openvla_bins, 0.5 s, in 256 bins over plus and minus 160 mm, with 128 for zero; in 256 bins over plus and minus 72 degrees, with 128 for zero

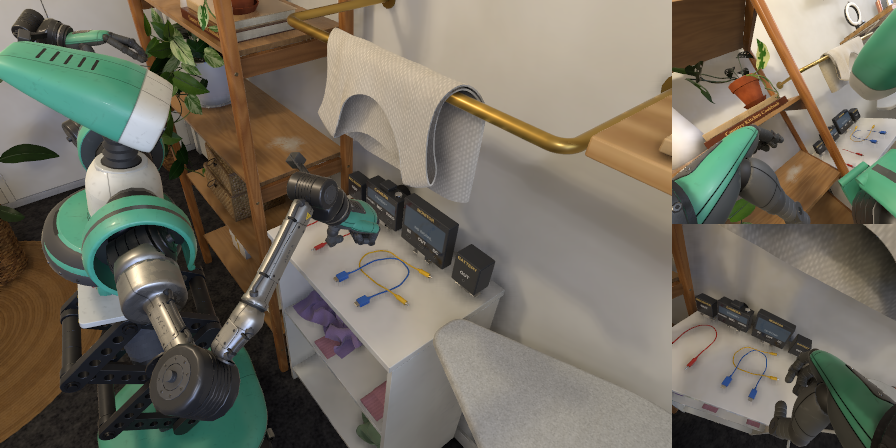R 26 32 904, -11 65 75, 88 -29 38, 16, tips 17 25 106, 17 69 107, 6 43 74, -10 40 66, -22 39 60. L -529 -379 1123, 55 69 48, -83 53 19, 96, tips 15 12 123, 21 -106 124, 4 -106 125, -13 -107 122, -28 -104 102. Base. Camera 868, -2 -76 -65

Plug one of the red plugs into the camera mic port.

125 138 181 139 92 118 41 128 128 128 128 128 128 128 128 128 128 128 128 128 128 128 128 128 128 128 128 128 255 128 128 128 128 128 128 128 128 128 128 128 128 128 128 128 128 128 128
